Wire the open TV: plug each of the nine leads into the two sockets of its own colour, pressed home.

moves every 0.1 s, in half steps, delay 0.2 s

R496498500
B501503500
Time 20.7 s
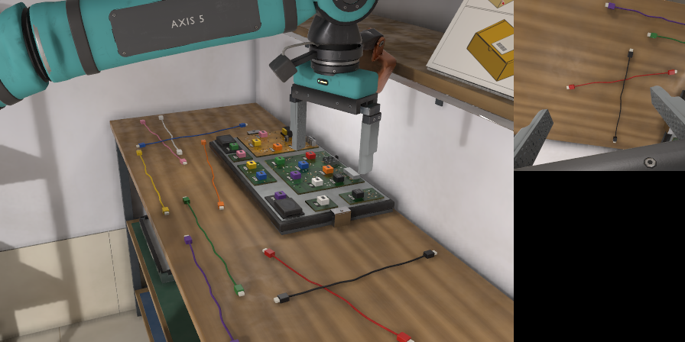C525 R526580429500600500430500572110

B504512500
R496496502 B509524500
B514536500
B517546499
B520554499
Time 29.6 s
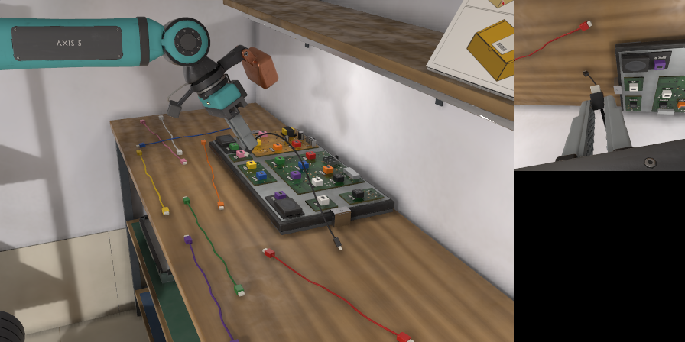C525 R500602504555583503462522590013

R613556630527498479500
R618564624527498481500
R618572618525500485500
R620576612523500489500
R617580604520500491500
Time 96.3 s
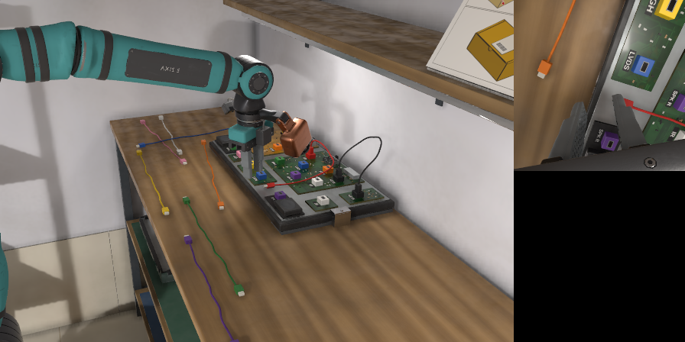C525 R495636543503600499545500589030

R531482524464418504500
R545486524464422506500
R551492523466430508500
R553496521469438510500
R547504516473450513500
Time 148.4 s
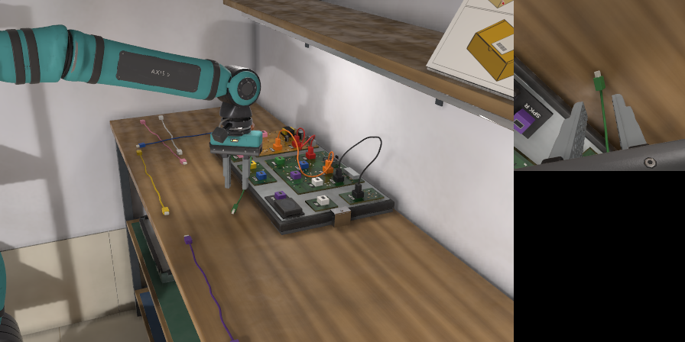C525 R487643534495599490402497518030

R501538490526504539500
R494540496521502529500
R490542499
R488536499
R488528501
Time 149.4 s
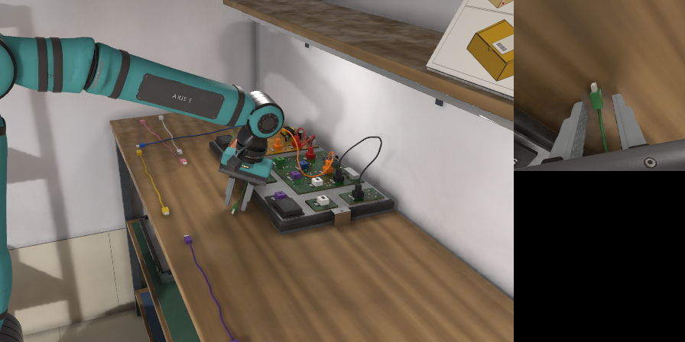C525 R486654533474597503405474517030

hold
hold
hold
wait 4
R498470506504500494500
R497444518509496488500
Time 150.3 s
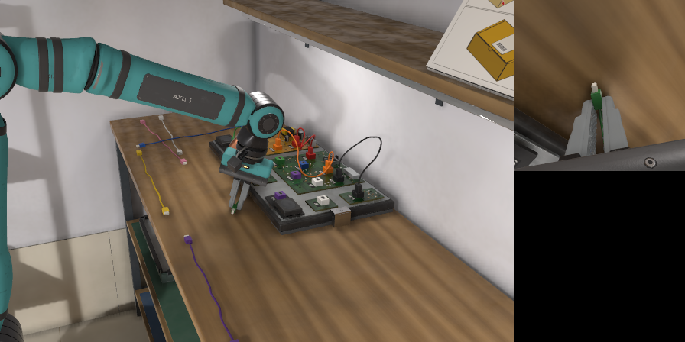C525 R486654533474597503405474517009

R489422552519486487500
R479418589529476487500
R474416619541468490500
R475416635549464491500
R491420642555462491500
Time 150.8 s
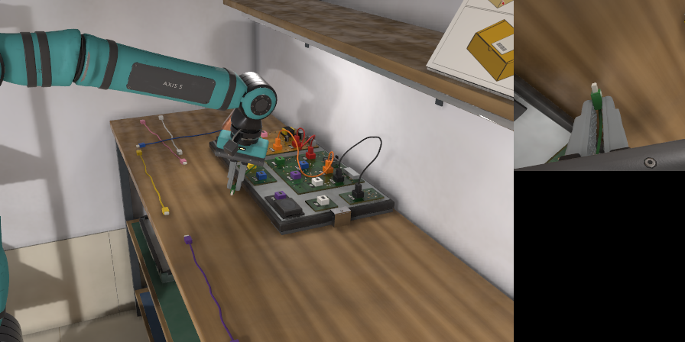C525 R484642544480597513402480504009

R514430647559462491500
R549448645559466491500
R579466638559470491500
R602484623554478493500
R610498610548482493500
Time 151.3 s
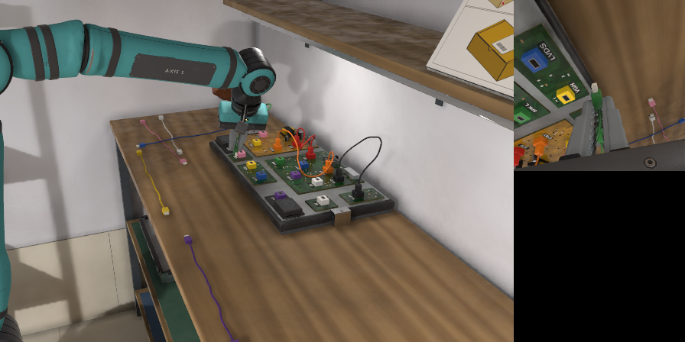C525 R489630571479588543404490474009

R605514592538488494500
R592526573528492495500
R566538549518494499500
R540544530510498503500
R517534513
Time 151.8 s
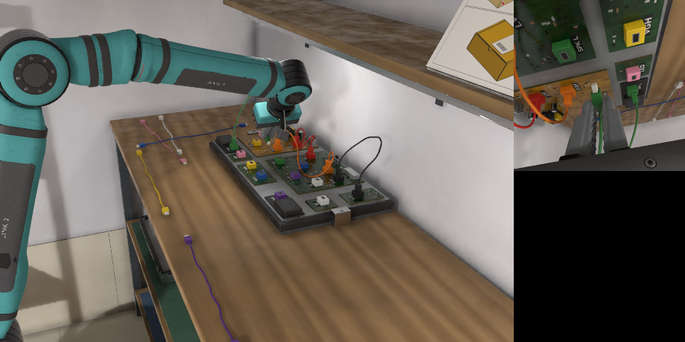C525 R508632589477576561407501464009

R506518504502500502500
R500506500
hold
hold
hold
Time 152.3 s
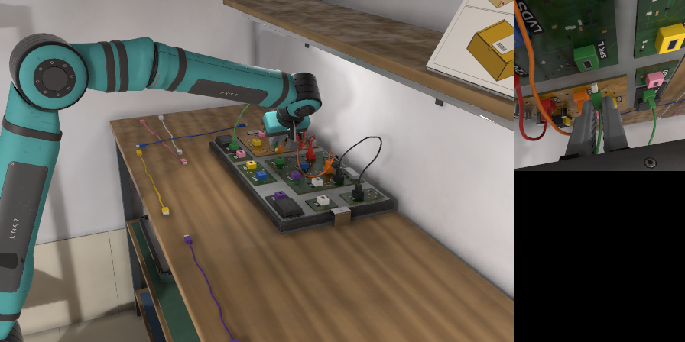C525 R511637590476574563407500464009

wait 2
R496510502500500500507
R496520502
R496526502
R498522500
R502510492
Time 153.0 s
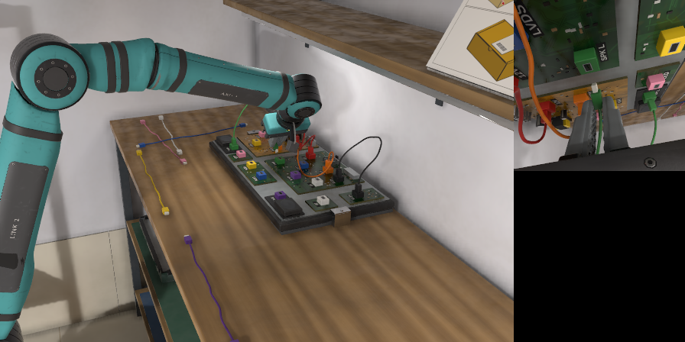C525 R510639591476574562407500464009

R505498484
R507492478
R505490478
R507492476
R507492476498500500507
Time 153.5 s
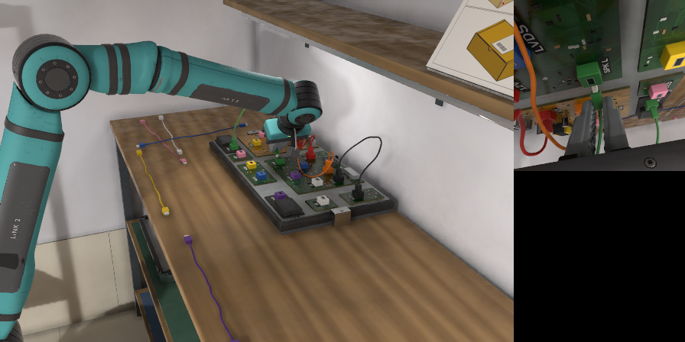C525 R511641589476574563407500464010

R505486482
R503480488
R505480482
R507484476
R507494478
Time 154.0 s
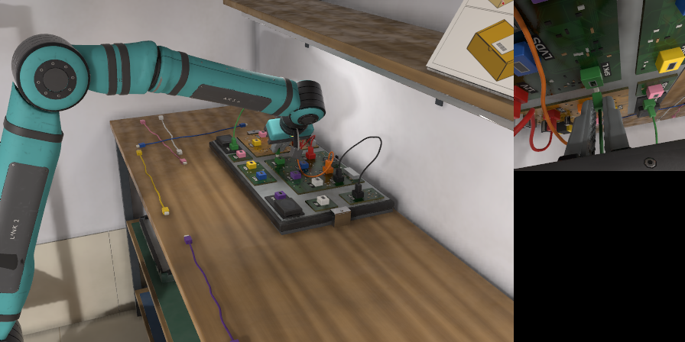C525 R513639585476574563407500464010

R503500486
R500506494
R498510498
R496510502
R496506504
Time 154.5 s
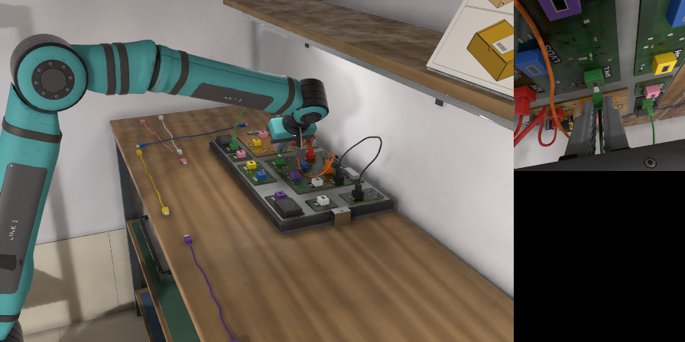C525 R514639583476574563407500464009

R496502502
R498502498
hold
hold
hold
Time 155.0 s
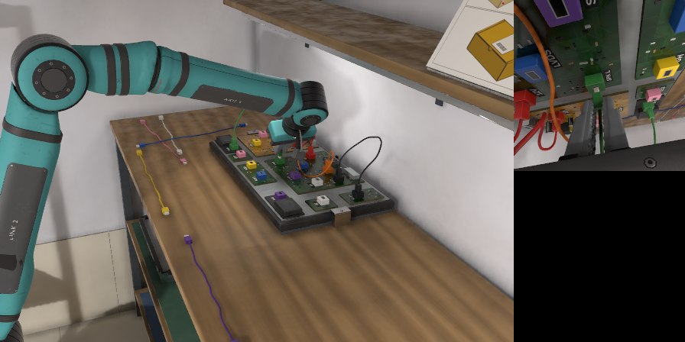C525 R514640583476574563407500464009

R496504502478500491490
R496508506463500484500
R496514508461500484500
R496522506
R496522502500500500500
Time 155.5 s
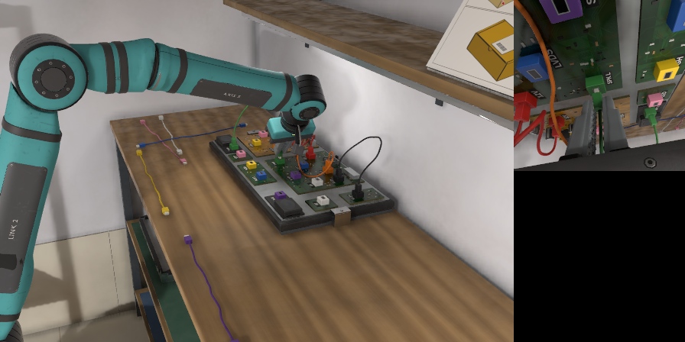C525 R513640583481584550407500464009

R498522498518500509500
R500520496529500514500
R500518496531500514500
R500516496531500514500
R500516496527500511500
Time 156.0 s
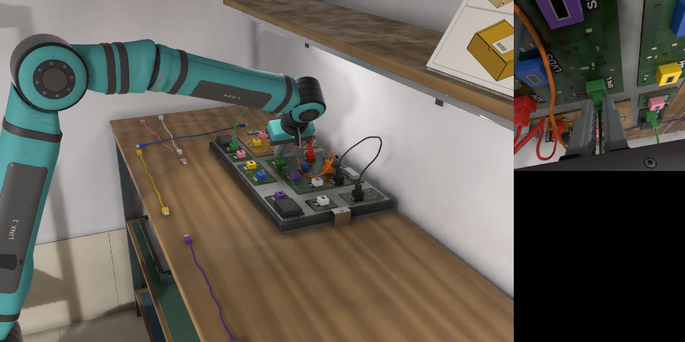C525 R514642583477576561407500464009

R498512498508500504500
R496510502486500495500
R496508502478500491500
R496508502482500493500
hold
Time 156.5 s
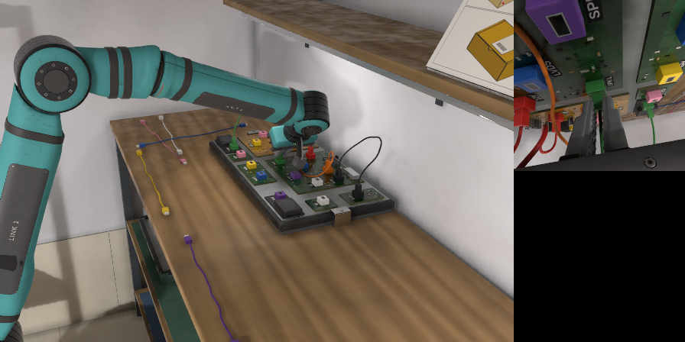C525 R514642583475572564407500464009

hold
hold
hold
R498504500496500500521
R498500500
R496494502
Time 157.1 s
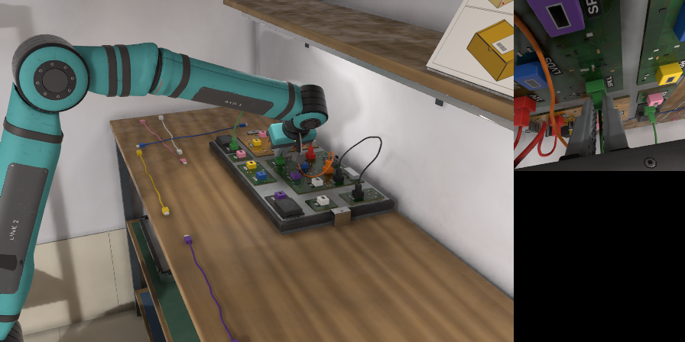C525 R514642582476574562407500464021

R496484498498500498500
R503468486500502494500
R508446470502506492500
R500422456505510490500
R483408449504514494500
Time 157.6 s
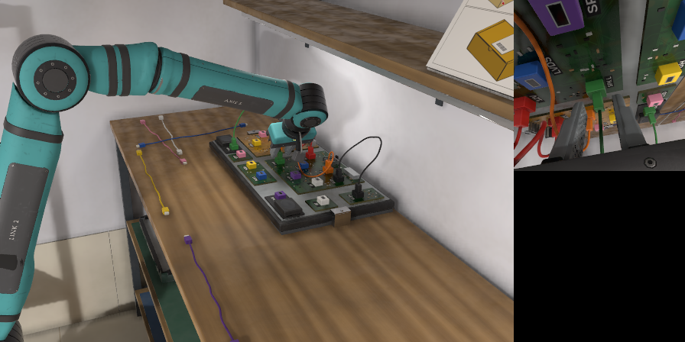C525 R514639581478575562406501465030

R446416457500518502500
R409434469493522512500
R378458488489526521500
R364476501484530529500
R355490515480534535500
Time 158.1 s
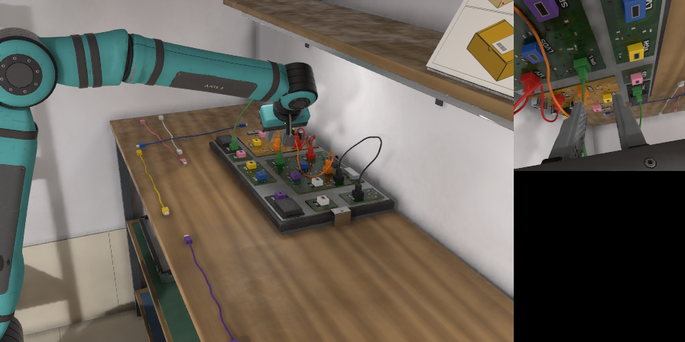C525 R504625574484575564403498477030

R352498526476538539500
R354506542470540540500
R357510555466542542500
R368516571462542544500
R378520582460540544500
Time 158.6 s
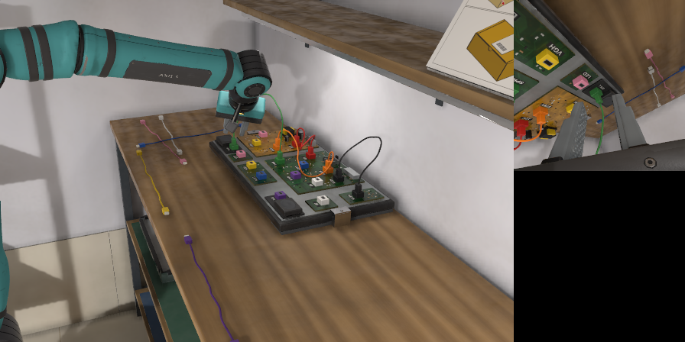C525 R479624579480580557403475501030

R389524592454540542500
R399526599450540537500
R407528603446540533500
R412530608442538529500
R416530608441538525500
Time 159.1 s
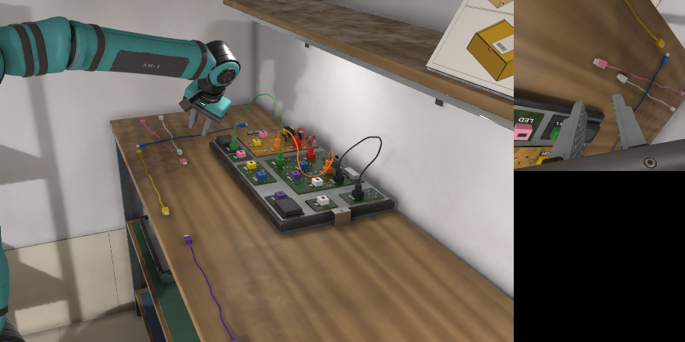C525 R456629596469587539419455537030

R418530610439536519500
R416528610437534513500
R410526607438532507500
R407526601442528501500
R403524593448524495500
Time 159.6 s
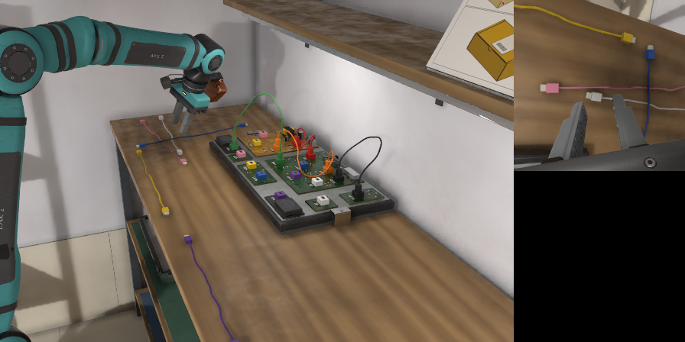C525 R439636620462592507440470574030

R404522577458516494500
R411522561466512492500
R428528540474506495500
R447530521482504497500
R468524506488502499500
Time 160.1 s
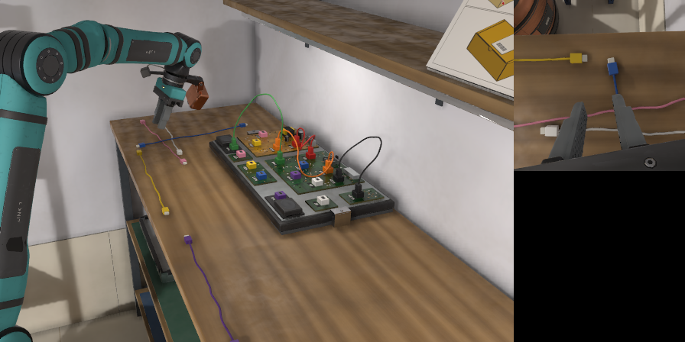C525 R422641634465592485449494586030

hold
hold
hold
hold
hold
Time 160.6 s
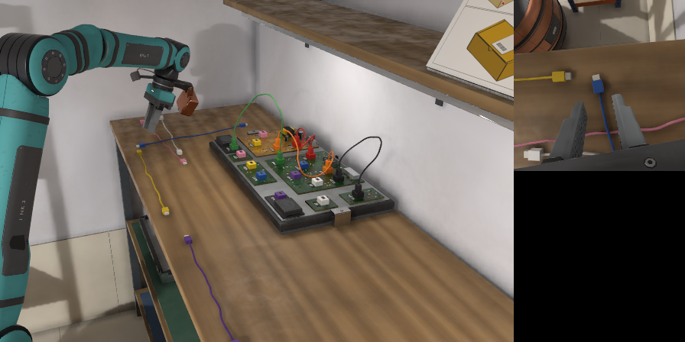C525 R417645636465591479450501587030

hold
hold
R502496496
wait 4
R492518494
R487540489502500500500
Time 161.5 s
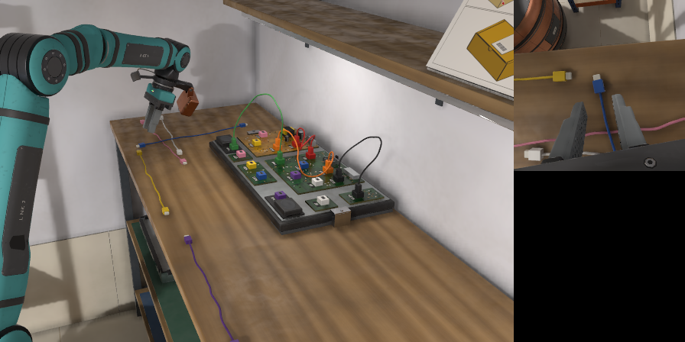C525 R417645636465591479450500587030

R483550487
R483548487
R487536489
R488526491
R494514494
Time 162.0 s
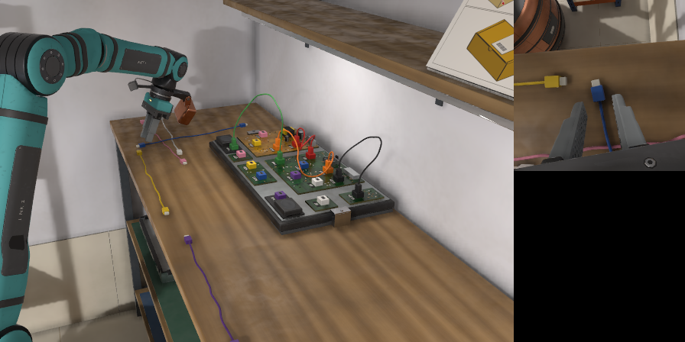C525 R414653634465591480450500587030

hold
R498500496
hold
R500496498500500500470
R500496498
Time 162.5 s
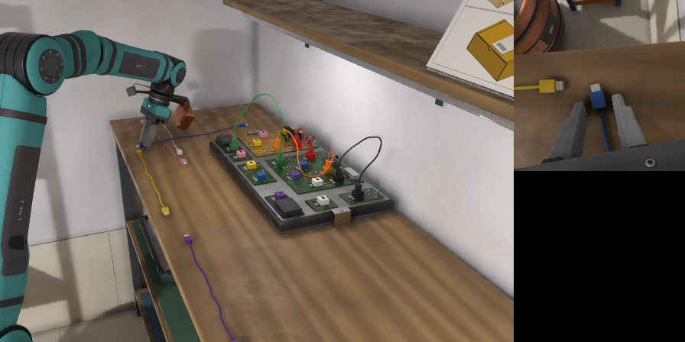C525 R414655634465591480450500587029

hold
hold
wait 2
R507476484504502498500
R518454469508504496500
R535434440513508491500
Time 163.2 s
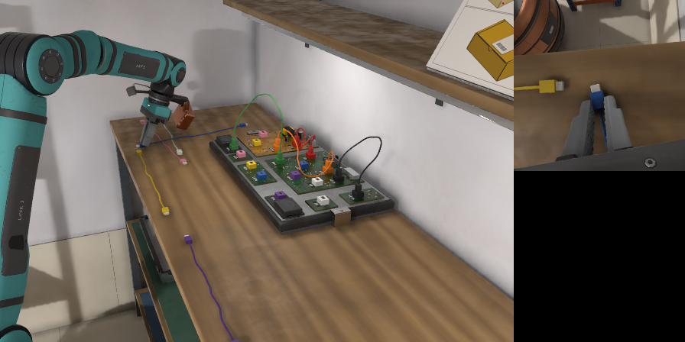C525 R414654633465592480450500587013

R551426413515512485500
R564426391517516479500
R574428378517518475500
R579430370520518471500
R581432368520518467500
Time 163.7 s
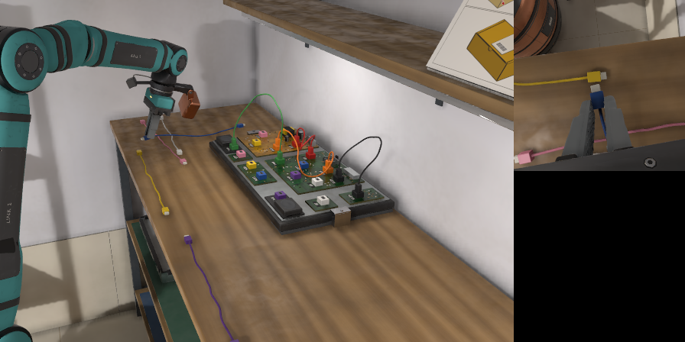C525 R423642618473596492457496590013

R583434366520518463500
R583434368522518461500
R585434368522518459500
R587434368522520457500
R589436368522520455500
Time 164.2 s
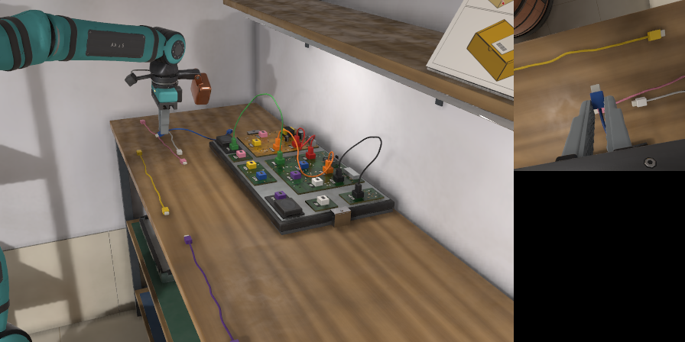C525 R439629593496600508467491594013

R589436366520520453500
R589436366519518451500
R589434366519518451500
R591434369517518449500
R593436367515520451500
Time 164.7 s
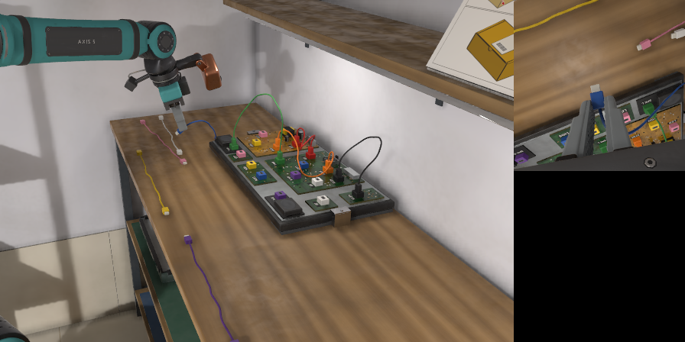C525 R456617567527594520476486596013

R595436367513520451500
R597438365510520452500
R601440365506522452500
R607446369504522454500
R618462384500520460500
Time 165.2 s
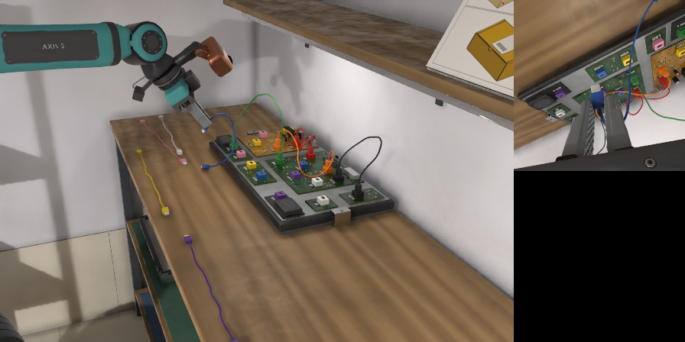C525 R475605541558579523484483597013

R625486410496514466500
R614526472491504476500
R592562533489490481500
R564588587487480487500
R540600616488472491500
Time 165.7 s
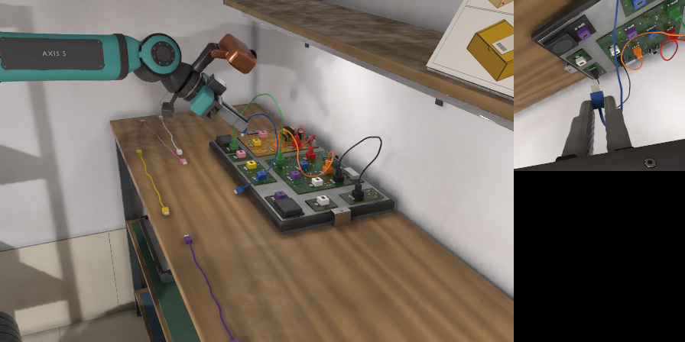C525 R497605528574565516488489599013

R520600625488470495500
R510596623490470499500
R504590608492474502500
R501582590494480504500
R499574562494486504500
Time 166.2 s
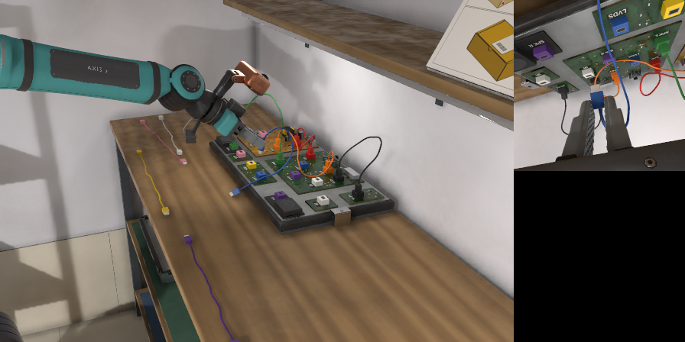C525 R503624550573564524470498595013

R498562538494492504500
R497542518496496504500
hold
hold
R498500500
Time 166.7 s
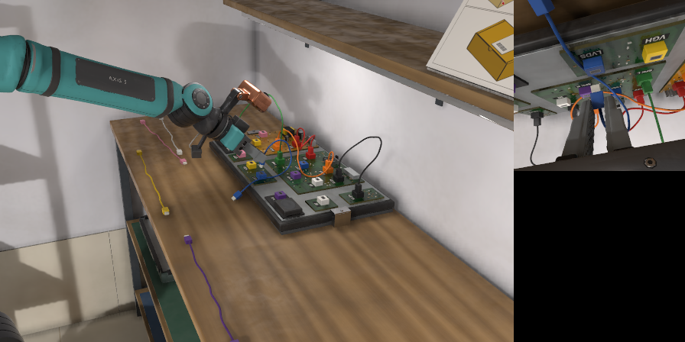C525 R503636559569567526464500593013

hold
hold
hold
hold
R498498500
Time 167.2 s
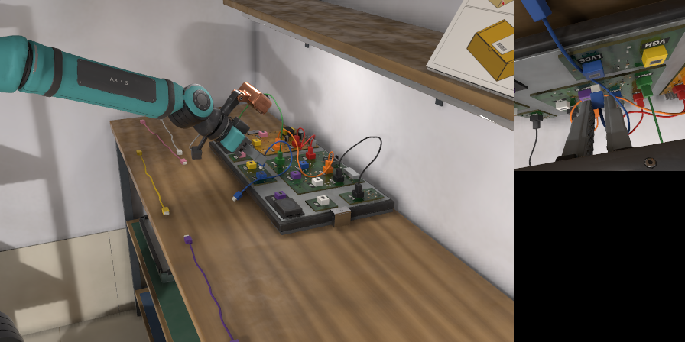C525 R503636559569567526464500593013

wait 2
R498508502500500500507
R498518502
R498520502
R500516502
R504508502
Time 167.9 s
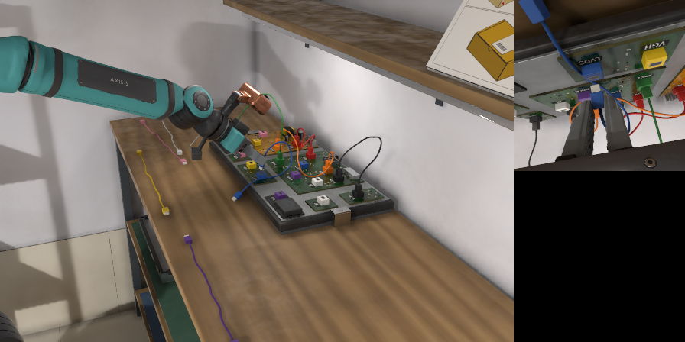C525 R503638559569567526464500593013

R506504502
R506502502500498500507
R502504500
R494504498
R484504493
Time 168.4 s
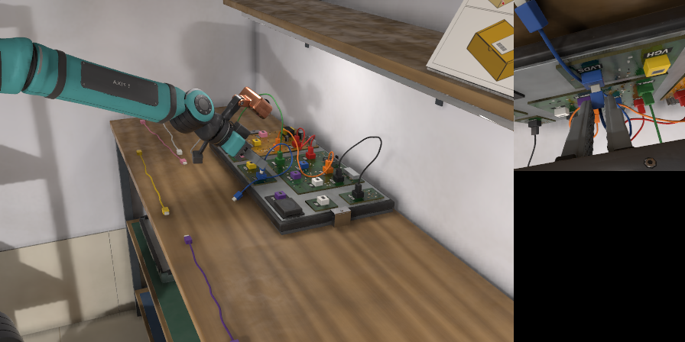C525 R503639559569567527464500593013

R482504493
hold
hold
hold
hold
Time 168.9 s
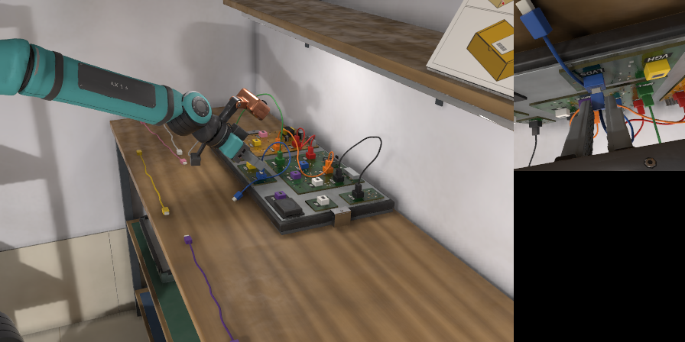C525 R502640559570567527464500593014

R500502500497500510490
R500506500495500516500
R502512500493500516500
R500520500
R498520500500500498500
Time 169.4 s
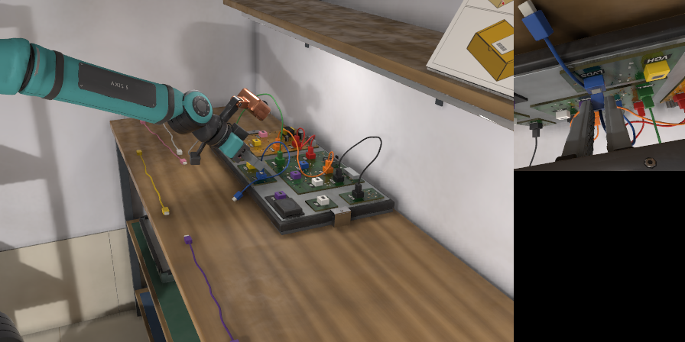C525 R502640559566570526464500593013

R496520498507502486500
R496516498509500476500
R494514498509500476500
R496512500502500492500
R498508500495500510500
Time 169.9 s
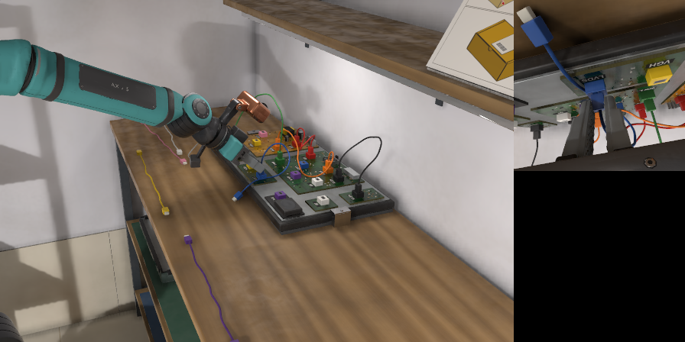C525 R501641558573562528464500593013

R500506500493500520500
R500506500
hold
R498506500
hold
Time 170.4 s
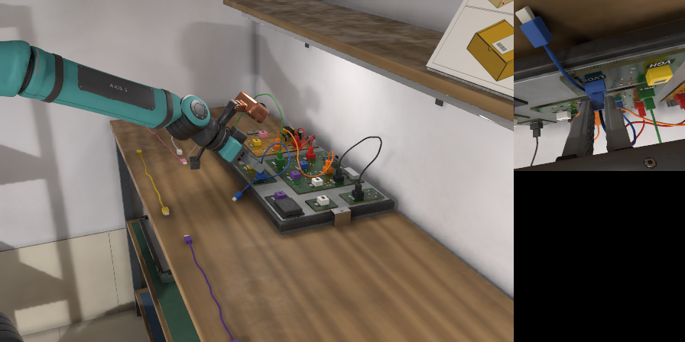C525 R502641559570567527464500593013

hold
R498502500500500504517
R498500500
R498496500
R496490498500500500500
R488474493502498496500
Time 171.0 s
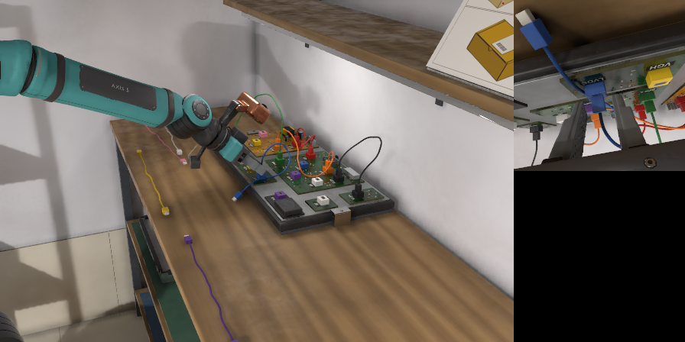C525 R502642559569568527464500593030

R477456489
R457450474502502500500
R440456457498506508500
R429482442493508520500
R423502434488508529500
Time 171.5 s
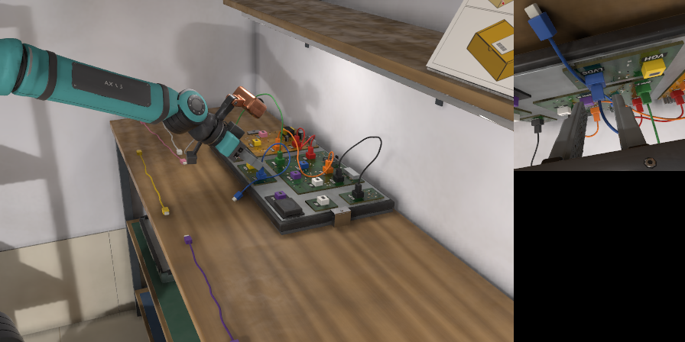C525 R498636557569567527464499593030

R429520434488508533500
R439528443488506531500
R462532460491504526500
R485534479493502518500
R500526492495502512500
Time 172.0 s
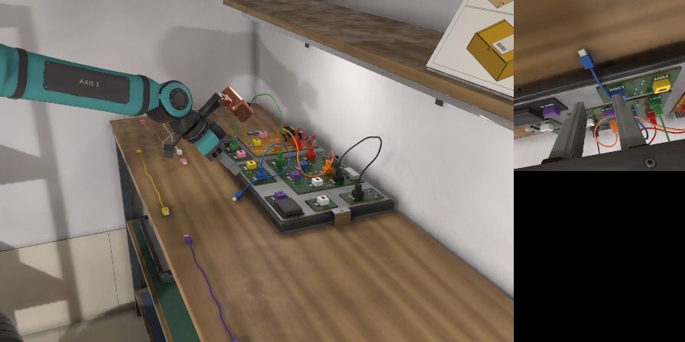C525 R484638545557580519469499595030

hold
hold
R498498498
hold
hold
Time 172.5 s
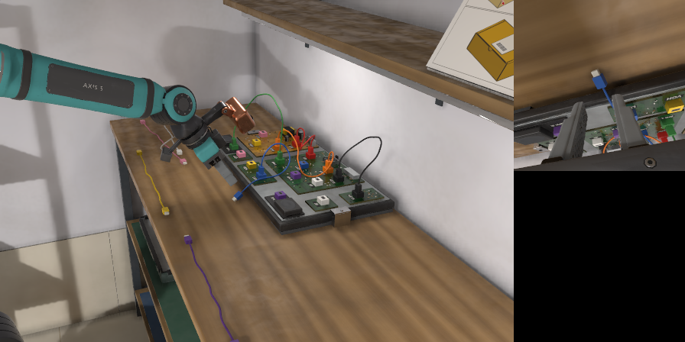C525 R484642543552584516470500595030

R508502500497490514500
R514506505495478528500
R520510507492470540500
R520512507492466546500
R516512507492464546500
R512512505492464548500
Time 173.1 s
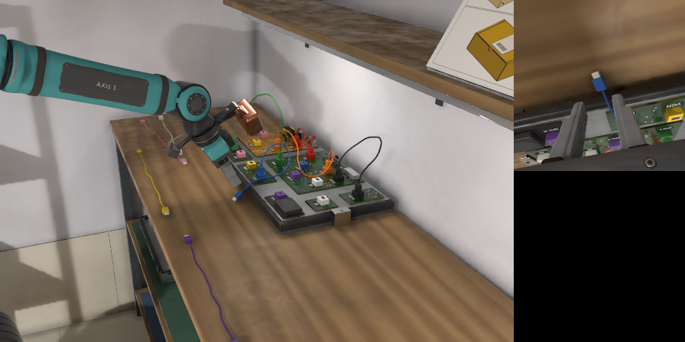C525 R486644544534592518458497591030

R508514504490464548500
R506516504492466546500
R502526506494476534500
R500534506497486520500
R496534506
